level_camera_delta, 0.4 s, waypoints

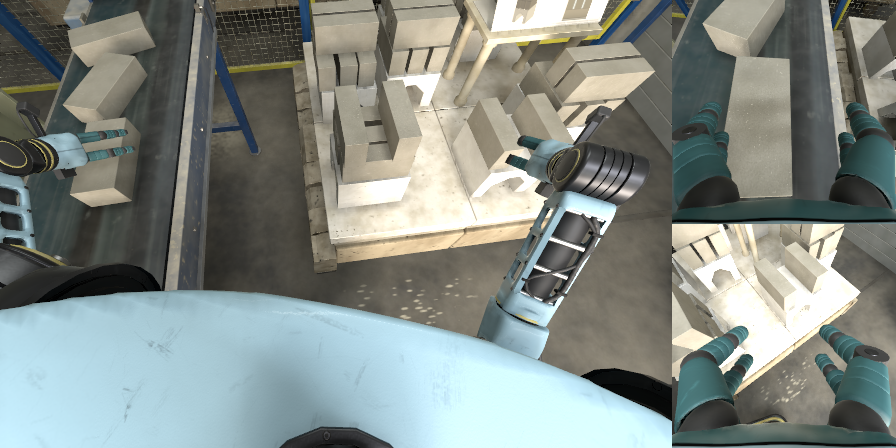R 401 445 334, 34 70 62, 88 0 -48, 73, tips 18 -45 131, 19 45 131, -19 45 131, -19 -45 131. L -553 510 420, -7 70 71, 98 -7 17, 112, tips 19 71 128, 19 -72 128, -19 -72 128, -19 72 128. Base. Head 12 66. Camera 958, 0 91 41, 100 0 0

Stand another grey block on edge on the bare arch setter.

R500500500500500500501t500500500i500501500m500501500r500500500 L464507496500498500500t500500500i500500500m500500500r500500500 B500500500
